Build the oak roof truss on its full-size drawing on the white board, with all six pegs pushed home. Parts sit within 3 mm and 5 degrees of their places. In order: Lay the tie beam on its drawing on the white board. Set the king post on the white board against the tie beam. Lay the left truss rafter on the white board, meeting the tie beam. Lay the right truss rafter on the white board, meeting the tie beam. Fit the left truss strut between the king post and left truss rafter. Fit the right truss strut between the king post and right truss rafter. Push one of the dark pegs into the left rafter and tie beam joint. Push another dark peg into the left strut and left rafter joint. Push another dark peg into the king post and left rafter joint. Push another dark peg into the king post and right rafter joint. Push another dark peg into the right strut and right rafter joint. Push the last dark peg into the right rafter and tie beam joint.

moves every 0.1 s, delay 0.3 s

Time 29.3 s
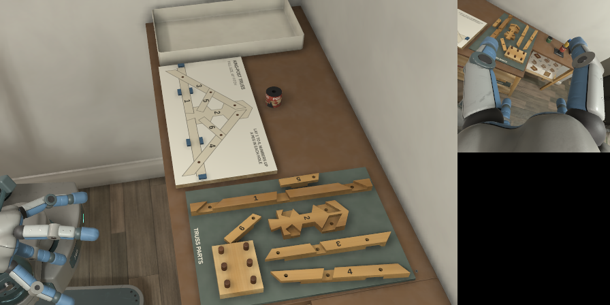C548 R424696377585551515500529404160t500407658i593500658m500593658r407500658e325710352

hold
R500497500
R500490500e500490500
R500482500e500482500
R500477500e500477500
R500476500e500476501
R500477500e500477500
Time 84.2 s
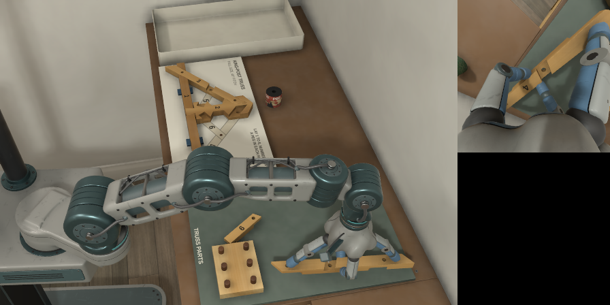C548 R554760408499600499494501600020t500480656i617500644m500519657r383500644e483692412

hold
R495495506500504500500
R491491513500508500500
R484490522500513499500
R480493529500517500500e480479506
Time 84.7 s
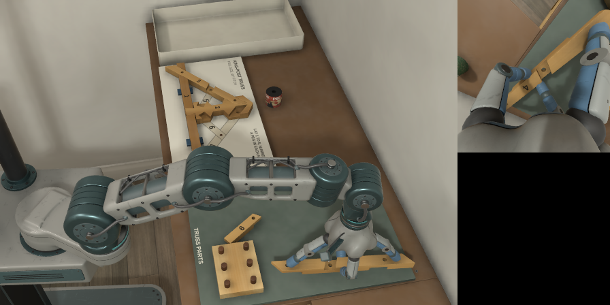C548 R555760408499600499494501600020t500480656i617500644m500519657r383500644e483692412

R477495533501519500500
R477496534501519500500
R476497534500519500500
R476498534500519501500
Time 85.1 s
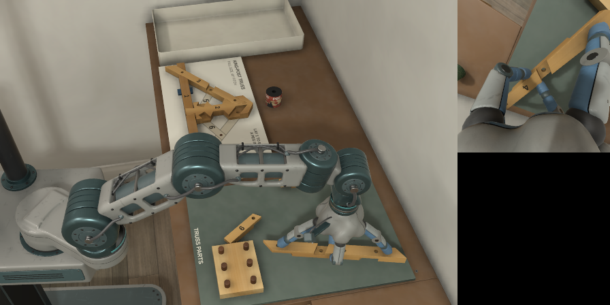C548 R549757416500600499512501599020t500480656i617500644m500519657r383500644e477684414

R476498533501519501500
R477498533501519500500
R477499534500519500500
R476499535500519500500
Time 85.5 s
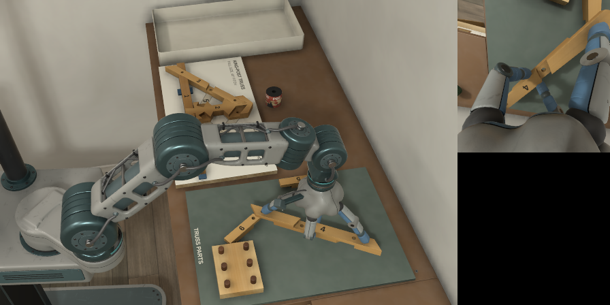C548 R539755431500600499539501592020t500480656i617500644m500519657r383500644e469676419

R476500534501519501500
R477499533501519501500
R477500533501519501500
R477500534501519500500
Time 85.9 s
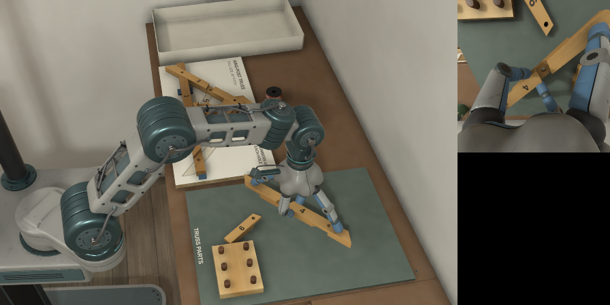C548 R529755445500600499564500577020t500480656i617500644m500519657r383500644e462670424

R476499534501519500500
R477499533501519501500e491497510
R477500533502519501500e492498509
R477500532502519501500
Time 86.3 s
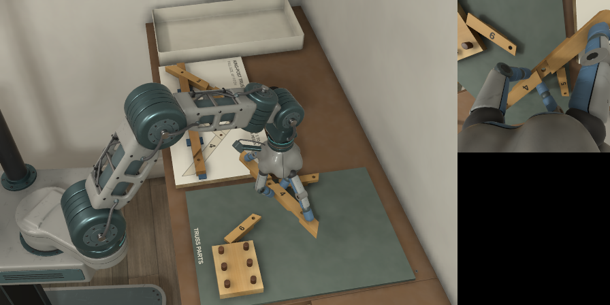C548 R519755460500600500583500556020t500480656i617500644m500519657r383500644e457667430

R476499533502519501500
R476499535502519502500
R476500534502519502500
R477500533502519501500
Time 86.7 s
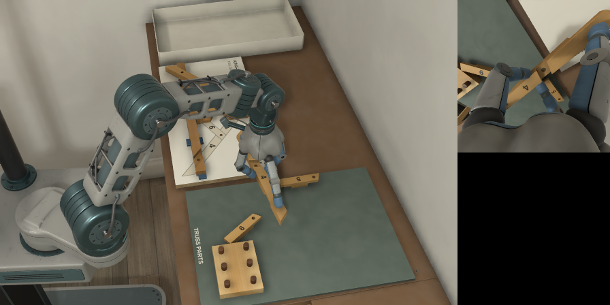C548 R509755473500600502595500531020t500480656i617500644m500519657r383500644e453665434

R477501533502519501500
R477501533502519502500
R477501533501519502500
R477501533501519502500t500517491m500470481r507500505
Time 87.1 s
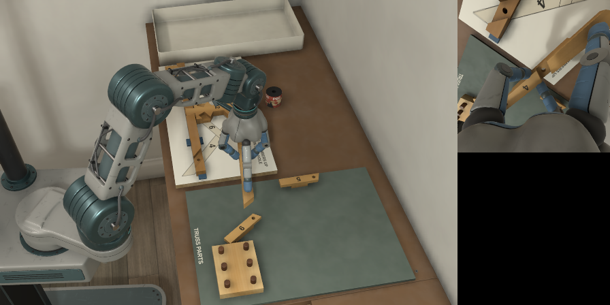C548 R499755488499600505600501503020t500480656i617500644m500519657r383500644e450663440

R476501534501518502500
R477502532501518502500
R480504528501516501500
R485505522500513501500
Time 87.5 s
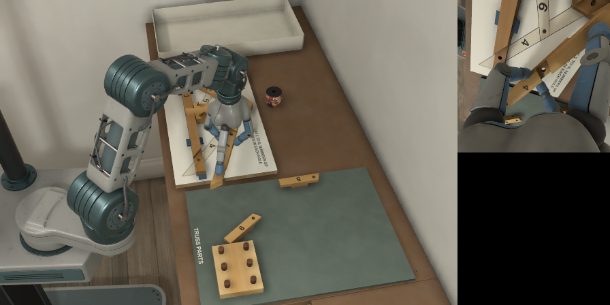C548 R489756502498600507597503475020t500480656i617500644m500519657r383500644e448663447

R492507513500508501500
R497510505
R500508500
R500505499
